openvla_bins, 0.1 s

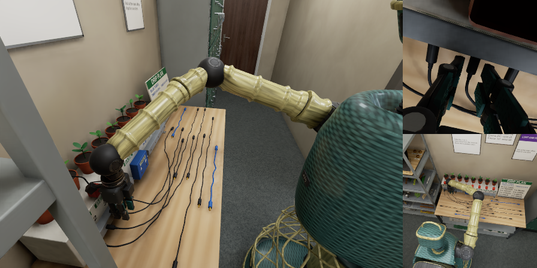R -268 263 635, -3 83 55, 13 -55 83, 28. Base. Camera 652, 3 -83 -55

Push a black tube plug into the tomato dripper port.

132 118 133 128 134 132 70 128 128 128
